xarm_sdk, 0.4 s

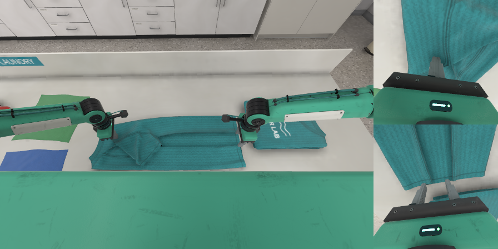R 410 -233 862, 1 -1 -100, 100 0 1, 50. L 439 339 823, 0 1 -100, -98 -19 0, 0. Base. Head 0 60. Camera 121 1 1491, 50 0 -87, 0 -100 0
right.set_servo_cartesian([410.4, -232.6, 862.3, 179.7, 0.5, 90.2])
right.set_gripper_position(385)
left.set_servo_cartesian([438.9, 339.4, 822.8, 180.0, 0.5, -79.3])
left.set_gripper_position(0)
base.move(0.0, 0.0, 0.0)
head.move(0.0, 60.1)

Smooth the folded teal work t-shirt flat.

left.set_servo_cartesian([438.7, 338.9, 820.4, 180.0, 0.5, -79.3])
base.move(0.2, 0.0, 0.0)
head.move(0.0, 59.9)
